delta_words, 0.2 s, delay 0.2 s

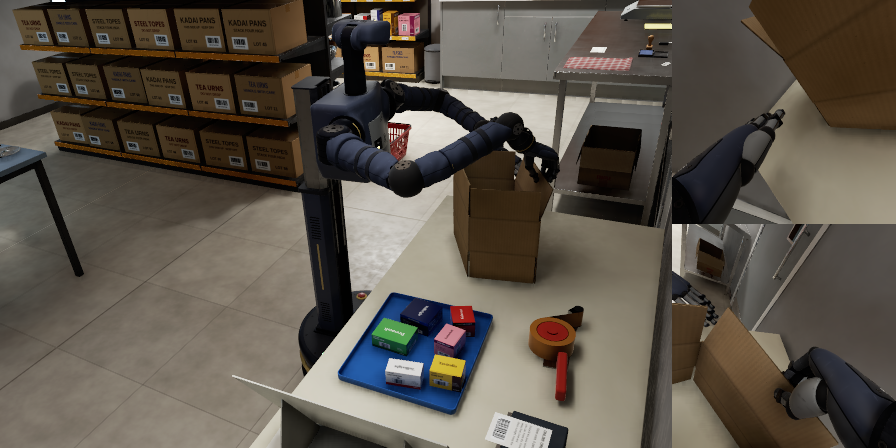R 514 731 1456, 7 100 3, 94 -8 32, 0, tips 18 44 122, 20 57 125, 4 53 124, -12 49 120, -27 54 108. L 527 913 1780, 12 97 -21, -49 24 84, 29, tips 56 -104 74, 27 -143 97, 4 -153 102, -18 -145 97, -40 -122 85. Base. Camera 1786, -4 49 87, 100 9 0

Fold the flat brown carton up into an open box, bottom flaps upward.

R down 1 away 34 ccw 24t496524487i499475487m500493496r500497498l500500500 L right 0 close 1t499500500i500500499m499500500r501500500l500500500 B500500500
